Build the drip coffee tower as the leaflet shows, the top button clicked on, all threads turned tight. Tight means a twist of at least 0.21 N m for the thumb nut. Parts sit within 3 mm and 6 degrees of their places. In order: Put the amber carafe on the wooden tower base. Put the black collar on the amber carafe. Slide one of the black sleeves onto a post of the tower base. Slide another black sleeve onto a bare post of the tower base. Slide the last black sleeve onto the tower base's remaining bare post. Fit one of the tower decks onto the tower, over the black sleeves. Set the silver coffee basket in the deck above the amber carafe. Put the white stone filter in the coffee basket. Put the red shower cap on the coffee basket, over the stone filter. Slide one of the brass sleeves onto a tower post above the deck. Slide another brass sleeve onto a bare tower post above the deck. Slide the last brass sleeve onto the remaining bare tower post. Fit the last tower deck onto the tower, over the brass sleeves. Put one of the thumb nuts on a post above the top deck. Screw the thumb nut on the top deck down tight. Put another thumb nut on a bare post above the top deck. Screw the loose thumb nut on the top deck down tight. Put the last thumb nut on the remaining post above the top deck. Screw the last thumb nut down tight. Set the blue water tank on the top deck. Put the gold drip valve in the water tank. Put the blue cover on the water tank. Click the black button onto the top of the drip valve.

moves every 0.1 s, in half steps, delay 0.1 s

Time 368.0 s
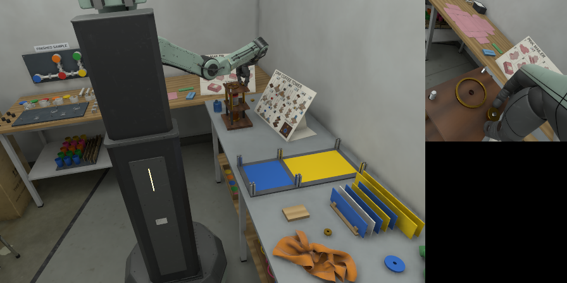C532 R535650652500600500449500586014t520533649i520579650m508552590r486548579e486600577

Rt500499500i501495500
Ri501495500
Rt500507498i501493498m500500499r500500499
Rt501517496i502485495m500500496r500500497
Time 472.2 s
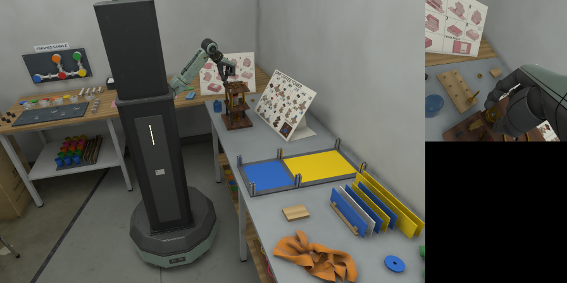C532 R509649663500600500576500565000t503541648i536567650m508554584r486551575e425644617

Rt510504499i495497498
Rt511504499i493497498
Rt513505498i493497497
Rt513506498i493496498
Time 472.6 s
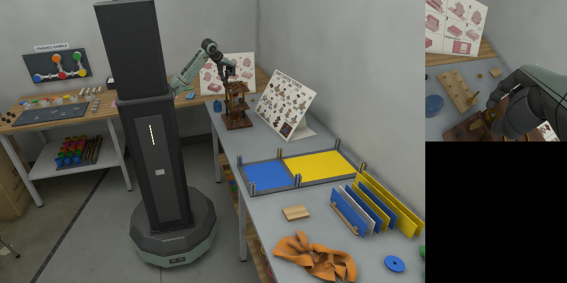C532 R510649663500600500576500565007t508537648i531572651m508554584r486551575e425644617

Rt512507498i493494498
Rt511508498
R499500501
Rt503498500i498503500
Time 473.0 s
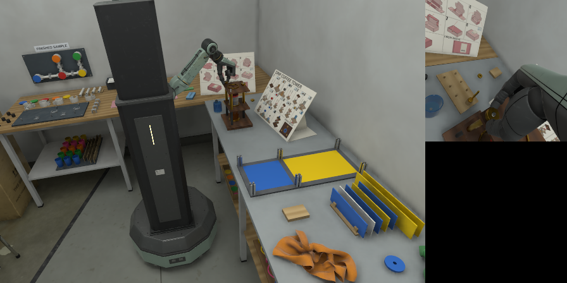C532 R510649663500600500576500565011t519535649i522575651m508554584r486551575e425644617

Rt502495500i498506500
Rt500496500i500505500
Rt492498500i507502500
Rt485504500i514497500
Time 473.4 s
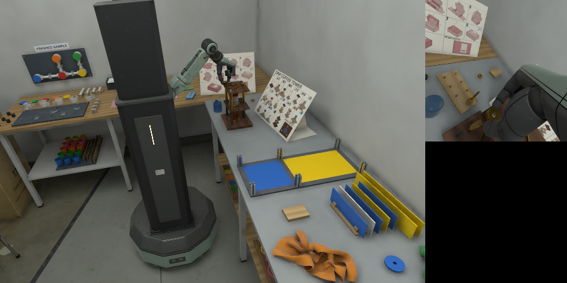C532 R509650663500600500576500565017t520531649i521580651m508554584r486551575e425644617

Rt482508500i517492500
Rt488510499i512491499
Rt497509499i504491499
Rt504510499i496491498
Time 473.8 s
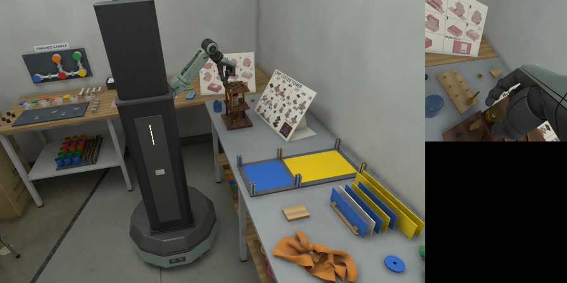C532 R509650663500600500576500565005t501539648i539572650m508554584r486551575e425644617

Rt508509499i494491498
Rt508506500i495494499
Rt508505500i496496499
Rt509504499i495497498
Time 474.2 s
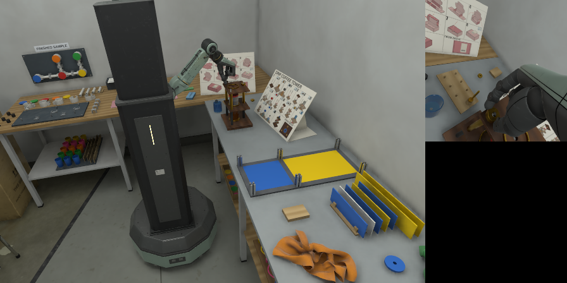C532 R509650663500600500576500565000t504542648i535567650m508554584r486551575e425644617

Rt510504499i494498498
Rt512504498i493497498
Rt513505498i493497498
Rt513506498i493495498
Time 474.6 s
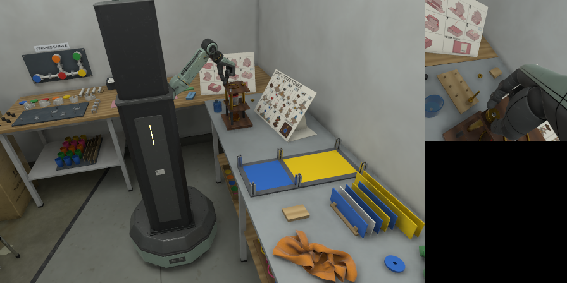C532 R509650663500600500576500565007t509537648i529572650m508554584r486551575e425644617

Rt512508498i494494498
Rt510509498
Rt505499500i498502500
Rt503496500i499505500
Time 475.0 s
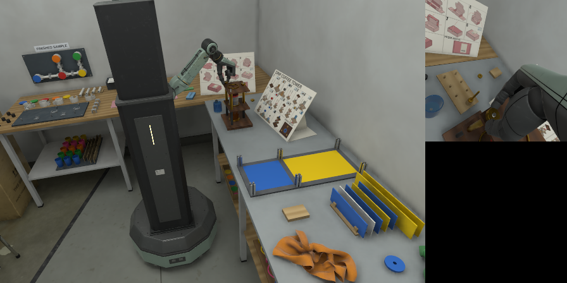C532 R510650663500600500576500565011t520534649i521575651m508554584r486551575e425644617

Rt501495500
Rt495497500i504503500
Rt487501500i511499500
Rt482507500i516494500
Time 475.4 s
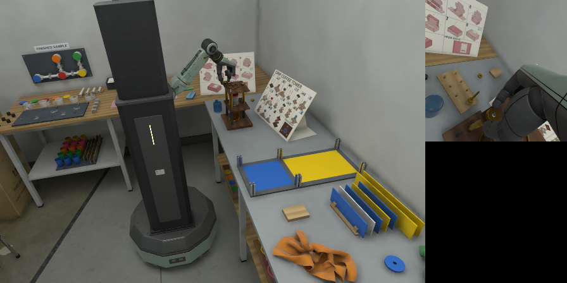C532 R509650663500600500576500565018t519530649i523580651m508554584r486551575e425644617

Rt484510500i515491500
Rt493510499i507491499
Rt502510499i499491498
Rt507510499i494490498
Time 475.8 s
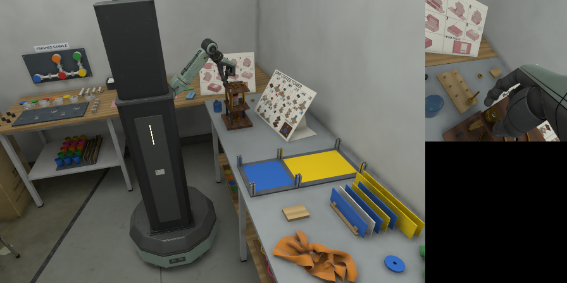C532 R509650663500600500576500565003t501540648i539570650m508554584r486551575e425644617

Rt509506500
Ri496495499
Rt508505499i495496498
Rt509504499i495497498
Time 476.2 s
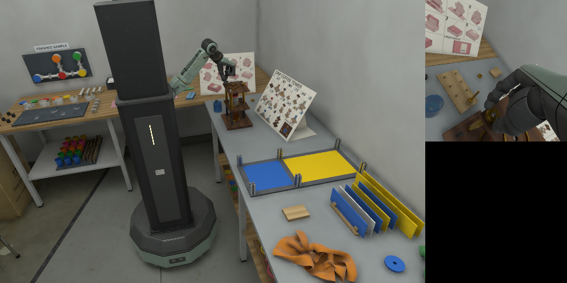C532 R509649663500600500576500565001t504541649i536567650m508554584r486551575e425644617

Rt510504499i494497498
Rt511505499i494497498
Rt512505499i494496498
Rt512506498i495495498
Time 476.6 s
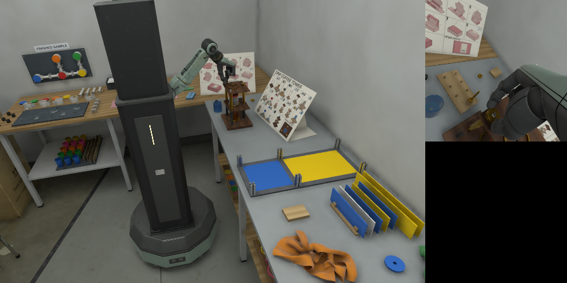C532 R509650663500600500576500565007t508537648i530572650m508554584r486551575e425644617

Ri496494498
Rt504499500i497502500
Rt502497500i499504500
Rt501496500i500505500
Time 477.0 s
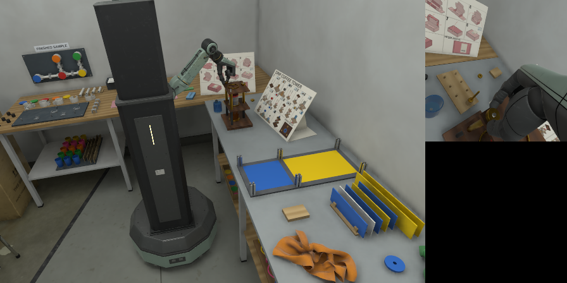C532 R509650663500600500576500565012t515534649i525575651m508554584r486551575e425644617

Rt498497500i503503500
Rt492500500i507500500
Rt488505500i512495500
Rt487508500i511492500
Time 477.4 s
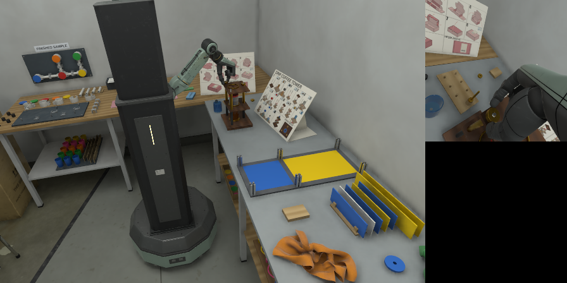C532 R509650663500600500576500565016t511531649i530578651m508554584r486551575e425644617

Rt493509499i507492499
Rt500509500i500492499
Rt506509499i495491498
Rt508509499i494491498
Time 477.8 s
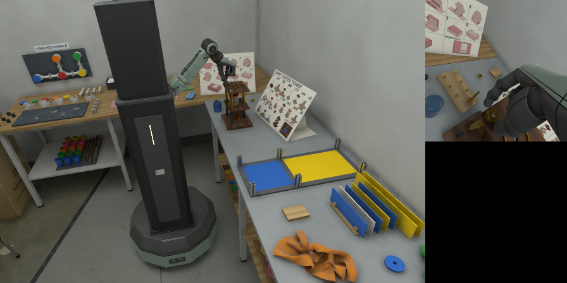C532 R509650663500600500576500565001t502541648i538568650m508554584r486551575e425644617

Rt508505500i496495499
Ri497496499
hold
Rt507505499i497496498
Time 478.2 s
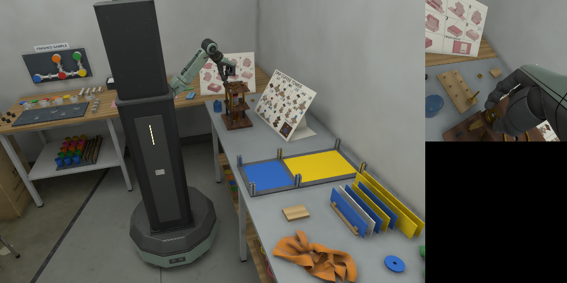C532 R509649663500600500576500565000t504541649i535567650m508554584r486551575e425644617

Rt508505499
Ri497496498
Ri497496498
Rt508506499
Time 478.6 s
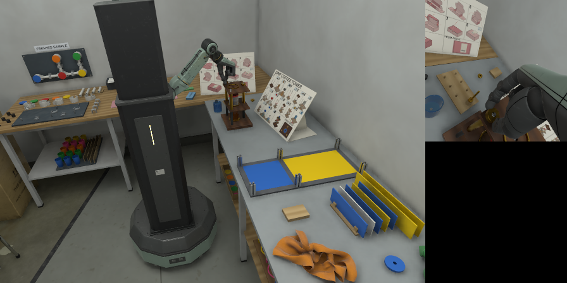C532 R510650663500600500576500565003t505540648i534569650m508554584r486551575e425644617

hold
Rt505506499i499496498
Rt500501500i501501500
Rt497497500i503505500
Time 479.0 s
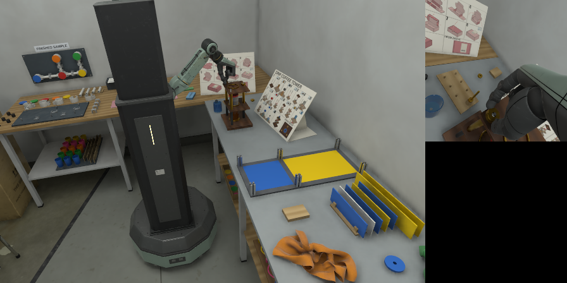C532 R510650663500600500576500565004t506539648i533570650m508554584r486551575e425644617

Rt498496500i502505500
Rt504494500i498507500
Rt510494500i492506500
Rt513495500i487505500
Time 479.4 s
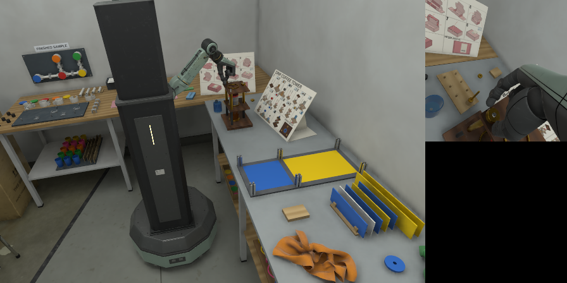C532 R509650663500600500576500565012t507534648i534576650m508554584r486551575e425644617

Rt499500500i501500500
Rt501500500i498501500m500499502r500499501
Rt505500500i496502500m500499505r500498504
Rm500499505r500498504
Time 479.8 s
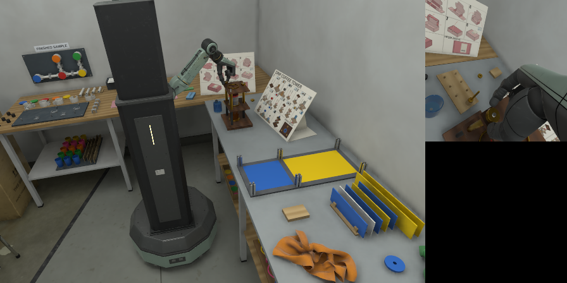C532 R509650663500600500576500565015t512532648i528579650m508554585r486550576e425644617

R500502500t505500500i496500500
R500504497i497499500m500499501
Rt500502500i498498500
Rt500504500i499495500
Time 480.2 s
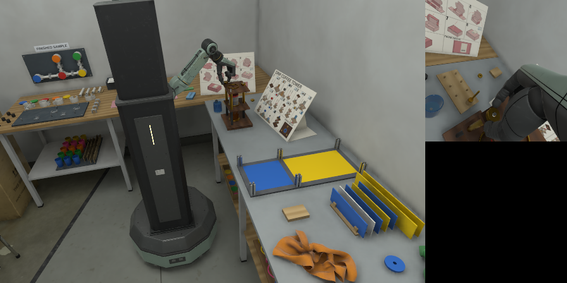C532 R510650663500600500576500565016t519532648i521581650m508553589r486549579e425644617

R500500500
Rt500503500i501495500
Rt500501500
Rt501510498i502488497m500500498r500500498
Rt502519494i503480493m500500496r500500496
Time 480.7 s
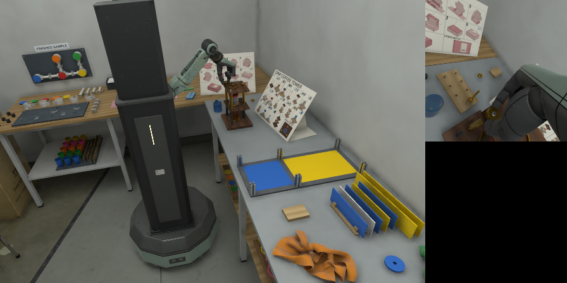C532 R510650663500600500576500565011t519534649i521577651m508552589r486549579e425644617

Rt503523492i504477491
R500500500500502500500m500500496r500500497
R500500500500510500500t502524493i503477492m500500496r500500497
R499500499500520500500i503477492m500500496r500500497
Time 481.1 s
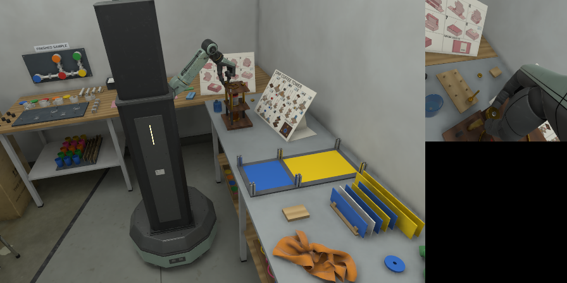C532 R510650663500600500577500564009t520536648i522575650m508552584r487549575e424644617

R499500499500528500500t503524493m500500496r500501497
R500500500500532500500m500500496r500501497
R501500499500532500500
R500500497499532499500t505523493m500500497r500501497
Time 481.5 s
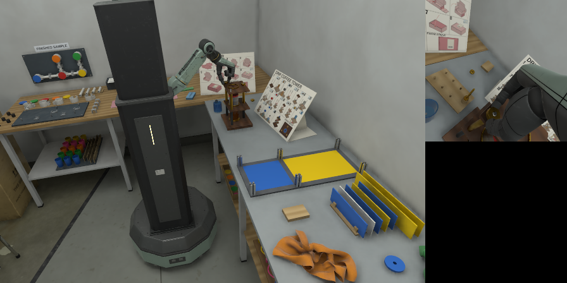C532 R510650663500600500589500546008t517536648i521575650m508553579r486550571e422644618

R499500499499532499500
R500500500500532500500m500501498r500501498
R500500500500530500500
R499500499500526500500
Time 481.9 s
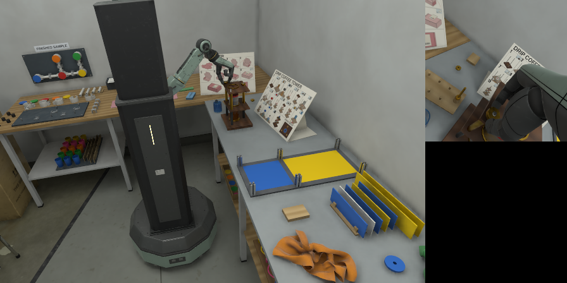C532 R510650663500600500597500523009t518536648i521575650m508553577r486551568e421645619

R499500499500524500500
R500500500500522500500
R500500500500518500500
R499500499500512500500
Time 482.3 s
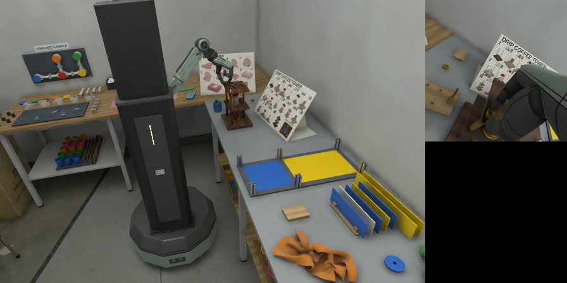C532 R510650663500600501600500505009t518536648i521575650m508553576r486551568e421644620

Rt506523493i504477492m500501499r500501499
R500500500
hold
hold
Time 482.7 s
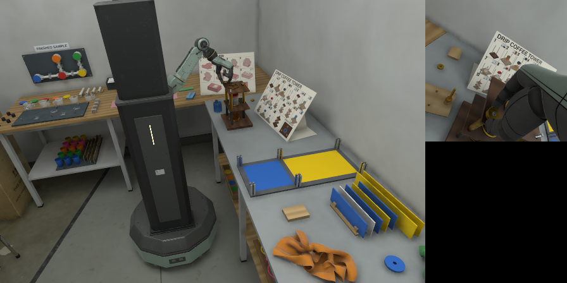C532 R510650663500600501600500502009t519536648i521575650m508554575r486552567e421644621

Rt503514496i502486496
Rt500502499i500497499
Rt500499500i500501500
hold
Rt500499500i500501500
hold
Rt500496500i499504500
Rt501496500i499506499m500499506r500498505
